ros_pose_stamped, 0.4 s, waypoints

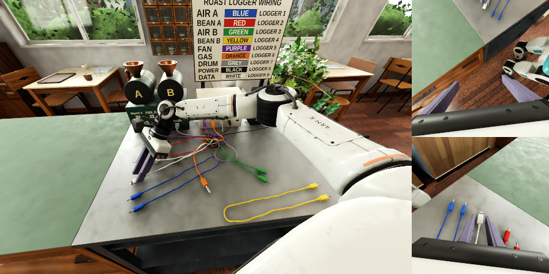R 528 20 870, -9 61 -78, 99 14 -1, 28. L 327 393 1021, 16 -20 -97, -77 -64 0, 128. Base. Head -29 40. Camera 144 -41 1303, 67 -37 -64, -49 -87 0
right_pose: {position: {x: 0.5276, y: 0.0202, z: 0.8698}, orientation: {x: -0.619, y: -0.714, z: -0.213, w: 0.250}}
right_gripper: {position: 0.0285}
left_pose: {position: {x: 0.3272, y: 0.3927, z: 1.0209}, orientation: {x: 0.897, y: -0.421, z: 0.118, w: 0.056}}
left_gripper: {position: 0.1280}
base: {forward: 0.0000, left: 0.0000, turn_left: 0.000}
head: {pan: -0.506, tilt: 0.700}

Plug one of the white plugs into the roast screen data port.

right_pose: {position: {x: 0.5283, y: 0.0227, z: 0.8584}, orientation: {x: -0.619, y: -0.713, z: -0.213, w: 0.249}}
left_pose: {position: {x: 0.3275, y: 0.3920, z: 1.0209}, orientation: {x: 0.896, y: -0.423, z: 0.119, w: 0.060}}
